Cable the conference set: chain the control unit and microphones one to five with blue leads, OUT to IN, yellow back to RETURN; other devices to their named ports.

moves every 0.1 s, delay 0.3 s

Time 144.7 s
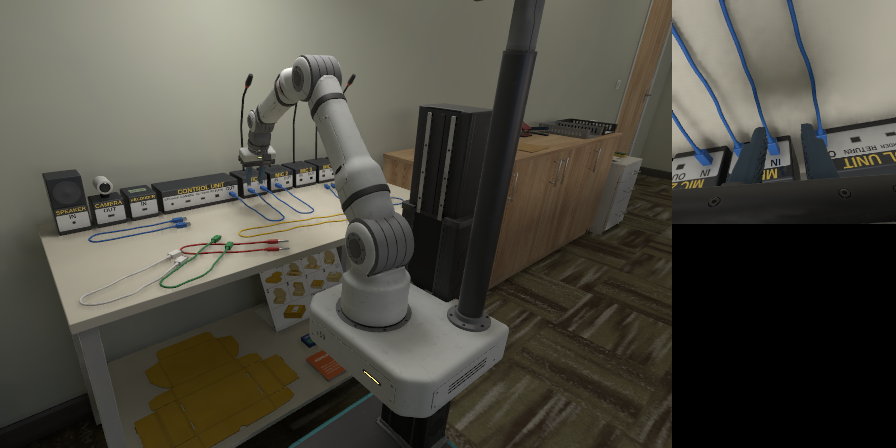C523 R429602578486595527411500455032e485512491

R468505470496534501500
R470504471499535501500
R470503472500535500500
R469504470502534500500
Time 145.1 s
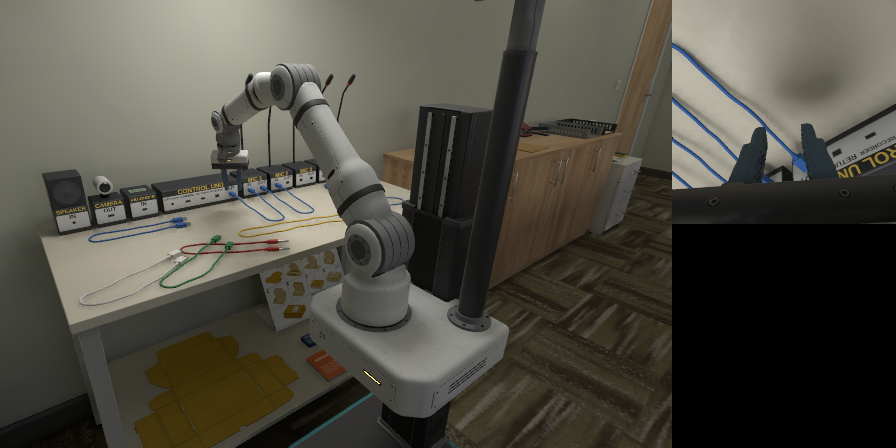C523 R415604564501598520400500502032e474517488

R468504470503534498500
R467504468505532496500
R466506468508530493500
R469511470509525491500
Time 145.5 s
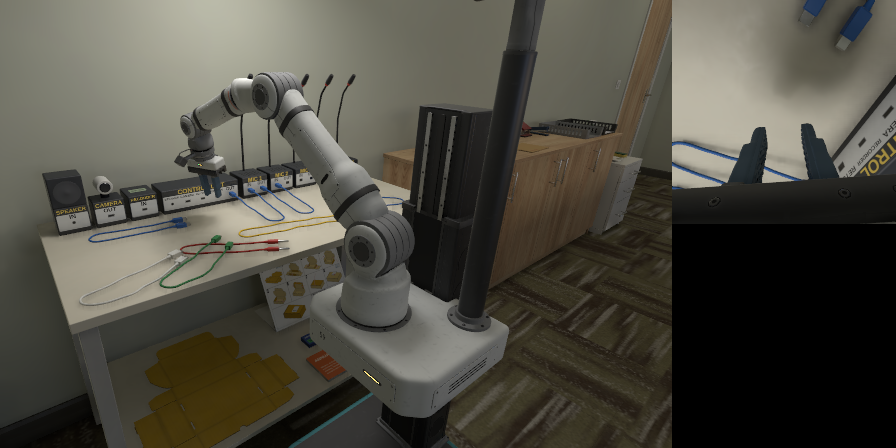C523 R402606551511598518414500550032e464522483

R473517474508519490500
R484520484505511493500
R493519493502505497500
R499511499
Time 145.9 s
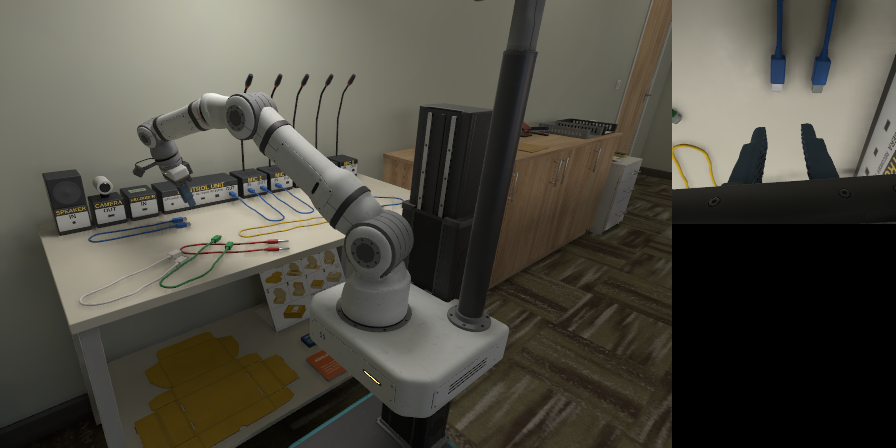C523 R389609537530593522441500581032e448538479

hold
hold
hold
R500509500
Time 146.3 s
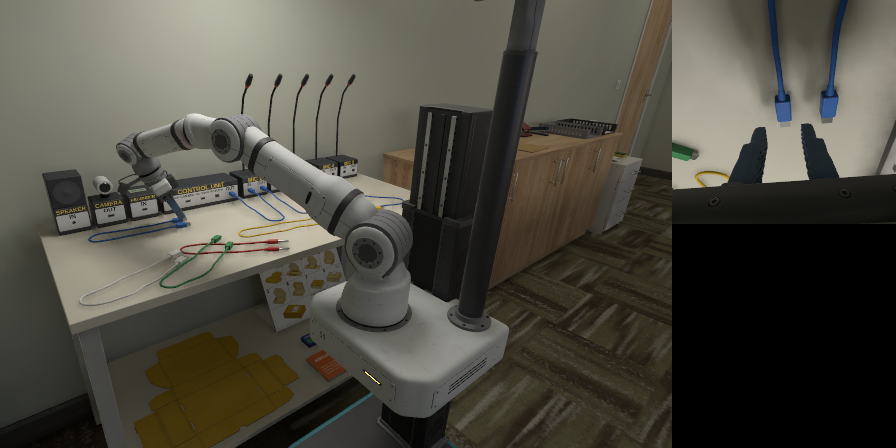C523 R385615534536591522447500585032e445543478

R500517499
R500519499
R500515499
R500509500
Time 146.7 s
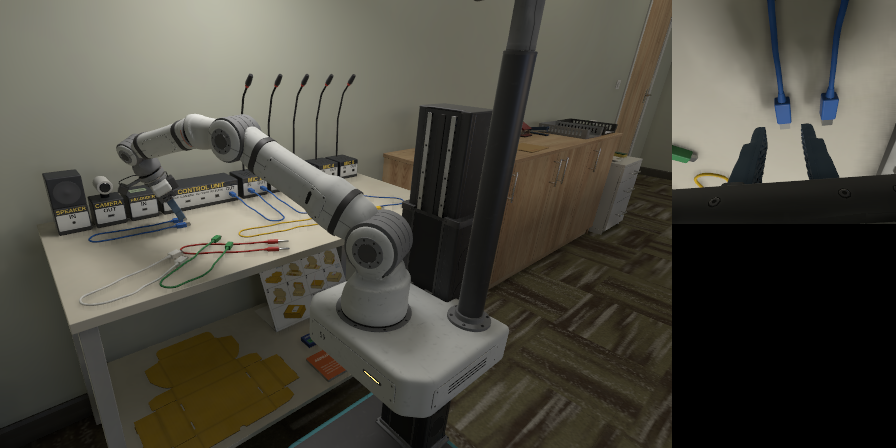C523 R385619534536591522447500585032e445544478

hold
R500500500
hold
R500500500500500500468
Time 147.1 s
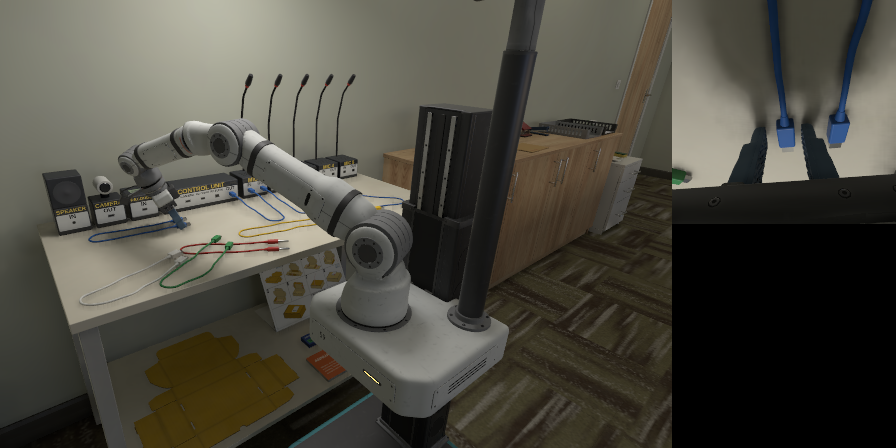C523 R385623534536591522447500585032e444545479

hold
hold
hold
hold
hold
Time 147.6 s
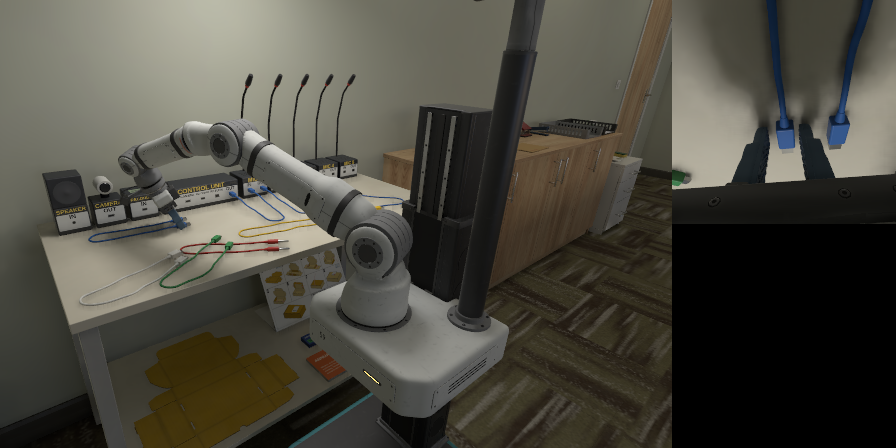C523 R385623534536591522447500585019e444545479

R500498500
R501489499
R503478496
R511472486
R519473475
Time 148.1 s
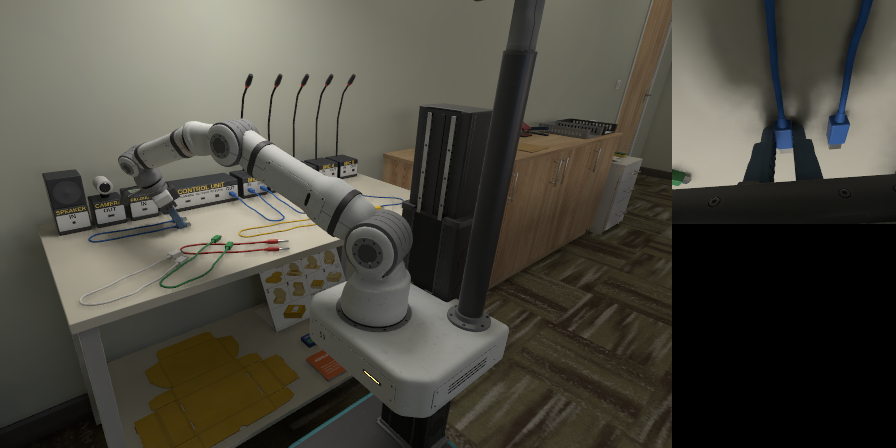C523 R386623534536591522447500585015e444544478

R526478467
R528485463
R528489463
R527490465
